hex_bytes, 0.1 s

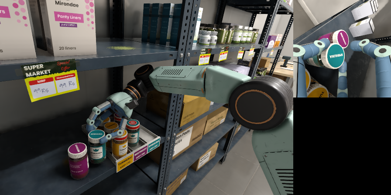R -130 304 411, -58 51 -64, -81 -43 39, 46, tips 0 -33 147, 22 13 145, -30 19 147. Base. Camera 1295, 3 40 91, 100 -8 0

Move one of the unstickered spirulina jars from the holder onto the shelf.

7E17EB81880D8027F9C74800800800800800800800800800800800800
